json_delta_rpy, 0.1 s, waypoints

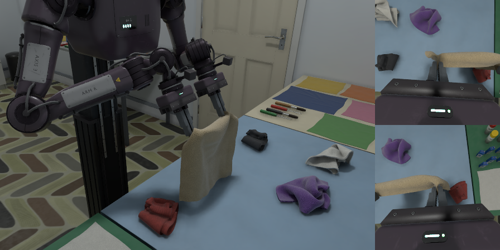R 398 -67 1024, 50 -1 -87, -1 -100 0, 4. L 398 107 1023, 50 -1 -87, -1 -100 0, 4. Base. Camera 853 -688 1425, -53 72 -45, 80 60 2

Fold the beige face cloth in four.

{"right": {"position": {"x": -0.1, "y": 0.0, "z": 20.8}, "rotation": {"roll": 0.0, "pitch": 0.2, "yaw": -0.4}, "grip": 0.00}, "left": {"position": {"x": -0.2, "y": -0.4, "z": 20.7}, "rotation": {"roll": 0.2, "pitch": 0.4, "yaw": -0.1}, "grip": 0.00}, "base": {"forward": 0.0, "left": -0.4, "turn_left": 0.0}}
